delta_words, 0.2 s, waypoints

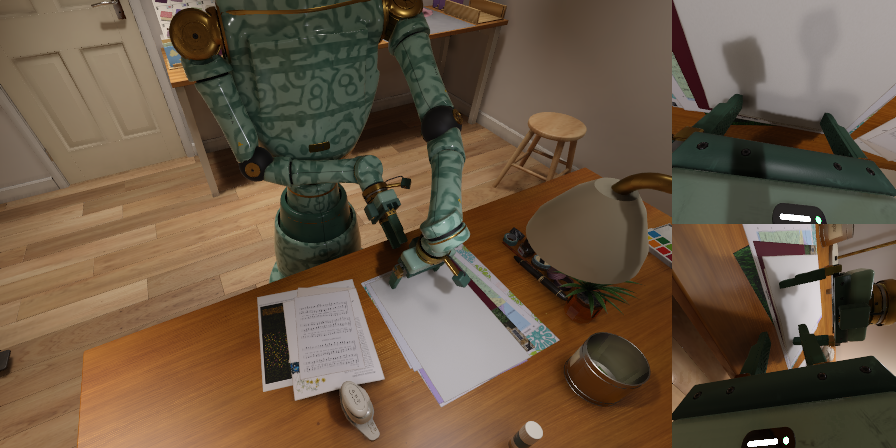R 139 649 610, 37 49 -79, 20 -87 -45, 40. L 170 678 527, -11 96 25, -91 0 -42, 109. Base. Camera 695, -2 69 72, 100 3 0

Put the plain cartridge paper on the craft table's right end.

R right 2 near 5 L down 3 away 1 tipaway 0 close 3
